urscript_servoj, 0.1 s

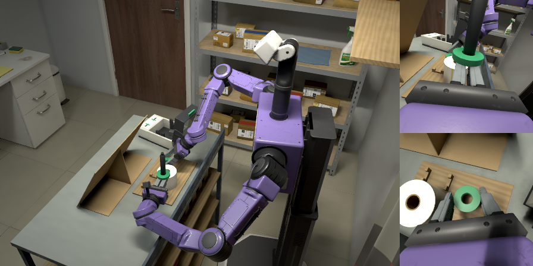R joints 94 40 59 118 11 62 75, 527 -85 66, 66 20 -72, 28 -96 0, 57. L joints 41 50 119 86 136 77 -126, 490 105 138, -9 -100 0, -100 9 0, 11. Torso joints 756. Base. Camera 138 1151 1222, 15 -78 -61, -98 -18 0
servoj([1.6417, 0.6990, 1.0249, 2.0601, 0.2001, 1.0787, 1.3053]) # right
rq_move(101) # right
servoj([0.7206, 0.8802, 2.0798, 1.4924, 2.3700, 1.3413, -2.1928]) # left
rq_move(226) # left
set_torso([0.756])
set_base([0.000, 0.000, 0.0000])

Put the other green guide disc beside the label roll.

servoj([1.7889, 0.7494, 1.0504, 2.1276, 0.4346, 0.9657, 1.1158]) # right
rq_move(128) # right
rq_move(255) # left
